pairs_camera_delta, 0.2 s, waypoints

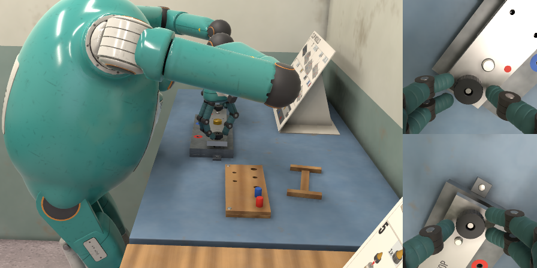R 46 -8 1380, -2 94 35, -87 15 -46, 31, tips 0 -24 145, 12 24 147, -12 23 147. L 54 -99 1631, -1 94 34, -83 18 -53, 32, tips 0 25 145, 12 -24 147, -12 -24 147. Base. Camera 533, 2 -94 -34

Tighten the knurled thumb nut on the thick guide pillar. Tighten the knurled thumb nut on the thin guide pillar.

R: position x=+0 y=-1 z=+0 rotation rx=+0.8 ry=-27.1 rz=-10.3 grip=+2 thumb thumb_x=+0 thumb_y=-1 thumb_z=+0 index index_x=+0 index_y=+0 index_z=+0 middle middle_x=+0 middle_y=+0 middle_z=+0 | L: position x=+1 y=+0 z=+0 rotation rx=+0.4 ry=-26.9 rz=-9.7 grip=+1 thumb thumb_x=+0 thumb_y=+1 thumb_z=+0 index index_x=+0 index_y=+1 index_z=+0 middle middle_x=+0 middle_y=+0 middle_z=+0 | base forward=+0 left=+0 turn_left=+0.0
